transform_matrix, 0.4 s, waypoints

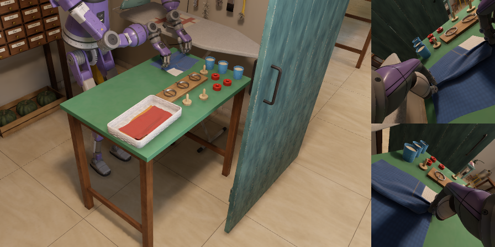R 306 231 833, 0 0 -100, 100 2 0, 0, tips 12 52 119, 21 48 123, 2 56 125, -13 49 122. L 280 436 835, 0 0 -100, -100 -2 0, 0, tips 16 -42 122, 20 -56 125, 4 -55 125, -13 -51 122. Base. Camera 1549 -1184 1853, -47 63 -61, 77 63 5
right matrix: -0.020 1.000 0.000 0.306 1.000 0.020 -0.001 0.231 -0.001 0.000 -1.000 0.833; gripper: 0.000; thumb: 0.012 0.052 0.119; index: 0.021 0.048 0.123; middle: 0.002 0.056 0.125; ring: -0.013 0.049 0.122
left matrix: 0.018 -1.000 -0.005 0.280 -1.000 -0.018 0.001 0.436 -0.001 0.005 -1.000 0.835; gripper: 0.000; thumb: 0.016 -0.042 0.122; index: 0.020 -0.056 0.125; middle: 0.004 -0.055 0.125; ring: -0.013 -0.051 0.122
base: 0.000 0.000 0.000

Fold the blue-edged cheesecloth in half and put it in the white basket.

right matrix: -0.020 1.000 -0.002 0.309 1.000 0.020 -0.002 0.230 -0.002 -0.002 -1.000 0.846; thumb: 0.020 0.076 0.104; index: 0.019 0.032 0.114; middle: 0.004 0.043 0.119; ring: -0.013 0.050 0.122
left matrix: 0.017 -1.000 -0.006 0.297 -1.000 -0.017 0.000 0.436 0.000 0.006 -1.000 0.848; thumb: 0.021 -0.077 0.102; index: 0.019 -0.032 0.113; middle: 0.004 -0.043 0.119; ring: -0.013 -0.050 0.122
